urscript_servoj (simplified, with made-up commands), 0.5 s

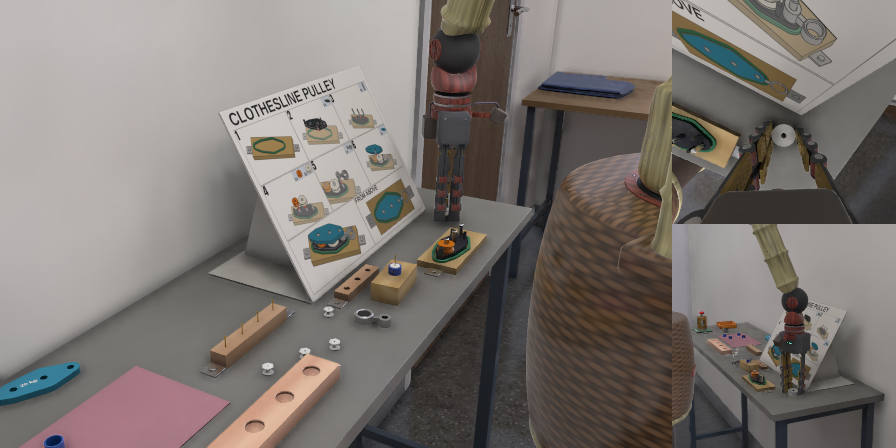R joints 14 25 43 89 0 23 -67, 536 -126 803, -1 0 -100, 80 -60 -1, 36. Torso joints 266. Camera -269 751 1264, 73 -57 -39, -61 -79 0
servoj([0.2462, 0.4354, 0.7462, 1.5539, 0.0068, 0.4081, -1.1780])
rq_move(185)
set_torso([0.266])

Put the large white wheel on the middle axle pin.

servoj([0.2422, 0.3730, 0.7317, 1.5950, 0.0054, 0.4440, -1.1815])
rq_move(197)
